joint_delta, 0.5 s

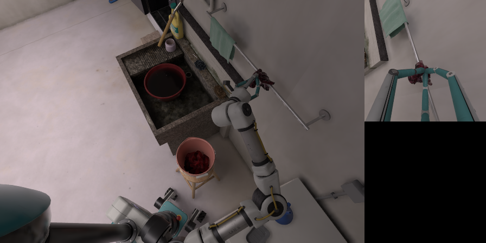R joints 98 32 -61 90 -143 79 -70, 795 -100 1411, 95 -2 -31, 14 -87 48, 0, tips 0 -8 198, 2 3 200, -6 4 199. Torso joints 413. Base. Camera 167 -223 2230, 30 31 -90, 57 -82 -9

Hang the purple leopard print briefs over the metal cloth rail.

R451527497577474495536573t500538480i452471464m547473467 T499 B500500500
